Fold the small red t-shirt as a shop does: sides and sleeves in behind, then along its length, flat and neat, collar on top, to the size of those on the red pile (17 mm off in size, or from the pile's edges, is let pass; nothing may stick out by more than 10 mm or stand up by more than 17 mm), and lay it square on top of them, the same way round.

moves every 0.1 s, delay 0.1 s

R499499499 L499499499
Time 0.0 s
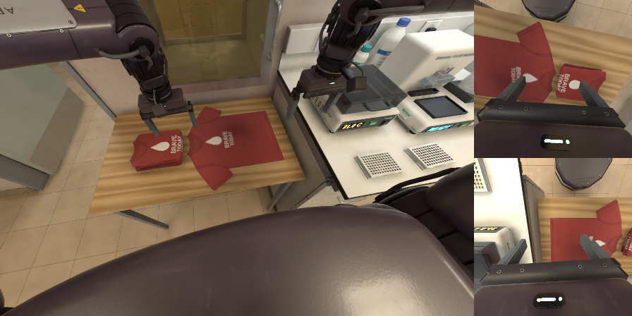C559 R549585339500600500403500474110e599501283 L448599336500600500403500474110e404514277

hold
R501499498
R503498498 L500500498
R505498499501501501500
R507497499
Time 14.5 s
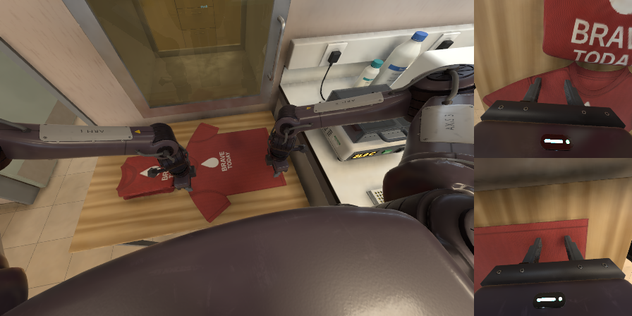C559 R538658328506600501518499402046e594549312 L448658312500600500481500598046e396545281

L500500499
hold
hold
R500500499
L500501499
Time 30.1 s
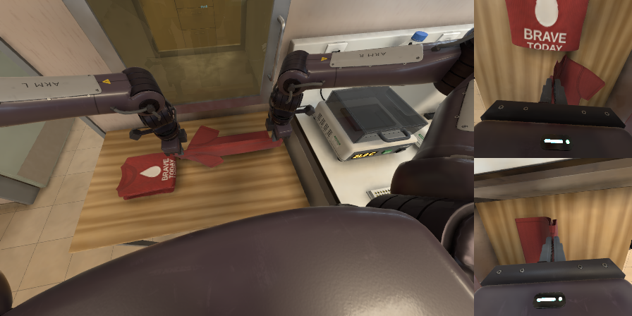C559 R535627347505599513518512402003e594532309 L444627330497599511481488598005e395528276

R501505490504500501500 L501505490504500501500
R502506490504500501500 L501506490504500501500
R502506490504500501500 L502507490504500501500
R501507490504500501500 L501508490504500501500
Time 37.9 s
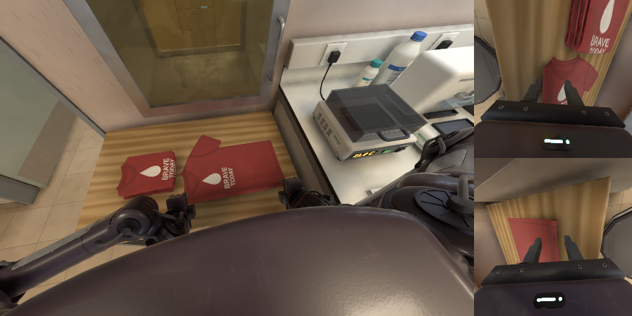C559 R542648306497582558514557419046e612567291 L452644290490582557485442580046e381592231

Le490484502
Le491484503
Le492485503
Le493486502
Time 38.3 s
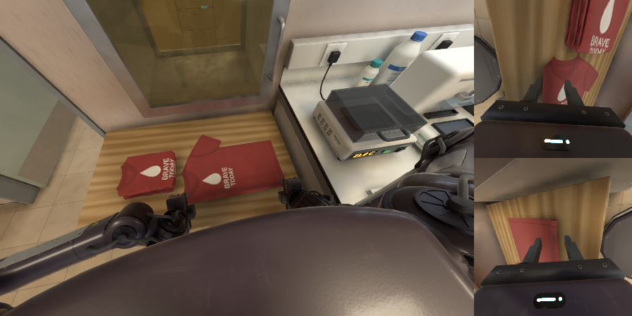C559 R542648306497582558515557419046e612567291 L452644290490582557485442580046e376584232

L501499500500500499500e496493497
R499499500 L502499503499500498500e502508481
L499499505498500499500e506515470
L497500502e504510480
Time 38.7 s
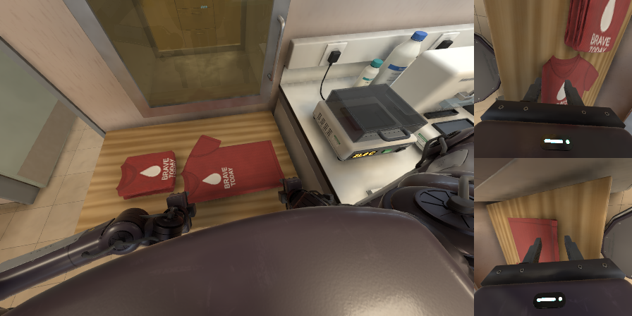C559 R542648306497582558515557419046e612566291 L452644291491583555484444582046e377586225

Le501502495
hold
hold
R500499499
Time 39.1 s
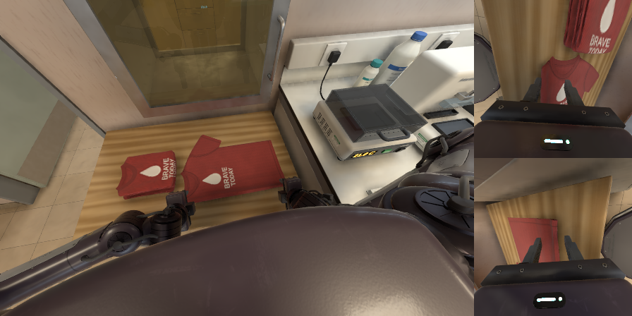C559 R542648306497582558515557419046e612566291 L451644291491583555484444582046e377586224

hold
R498498503 L500500502
R496498510 L499500507
R495498514e513486482 L498500510
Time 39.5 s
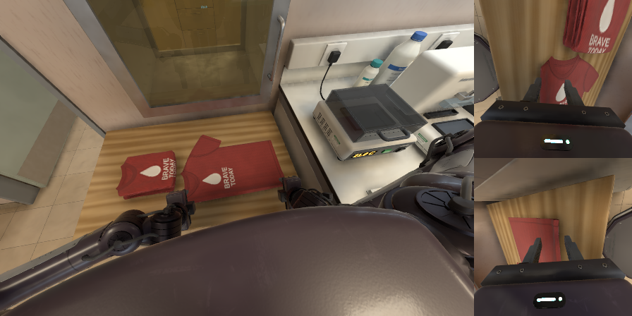C559 R542648307497582558515557419046e613565290 L451644292491583555485444582046e377587224

R496497513e515489478 L497499510
R496497512e513489479 L497499510
R496497513e509487485 L496500510
R496497513e504490494 L497499511e514516487
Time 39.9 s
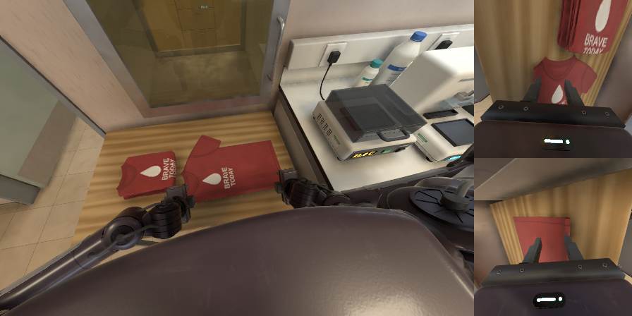C559 R539647315497581558514558420046e619559281 L450645298491583555485444582046e382594218

R496498513e500495502 L497499511e511515488
R496498513e497501508 L497500509e515518489
R497498512 L497498510e516517492
R498499510499500499500 L498499509499500500500e522520490
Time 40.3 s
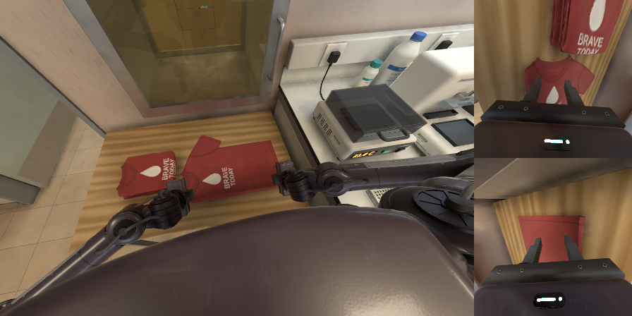C559 R538645321496581558514558420046e618558282 L449644302491583555484444582046e387599213

R499500506497500499500 L498499507498500500500e531523487
R499501506495499499500 L499500508496500500500
R500501508494500499500 L498500511495500499500
R500501512492501498500 L497501513493499499500
